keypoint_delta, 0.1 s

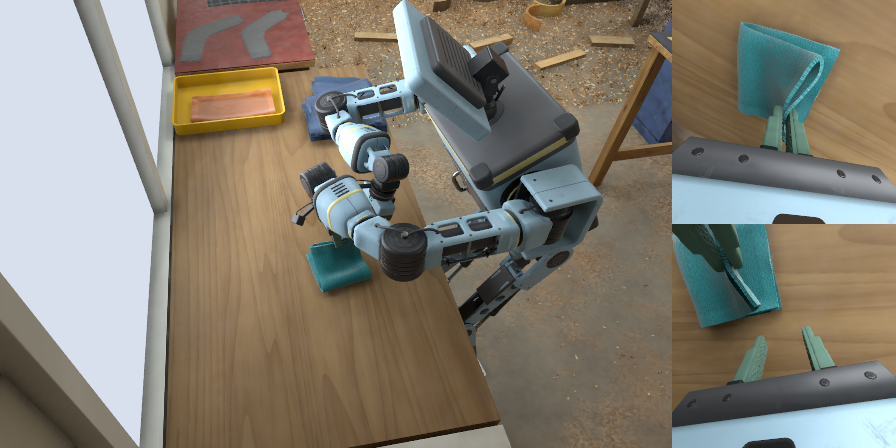R 85 1134 989, -26 96 -10, -34 1 94, 47. L 3 1118 922, 22 96 -14, -34 21 92, 7. Base. Camera 1198, 0 75 66, 100 0 0

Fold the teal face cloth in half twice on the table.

R500500500 L508478479492501517495503508 B500500500
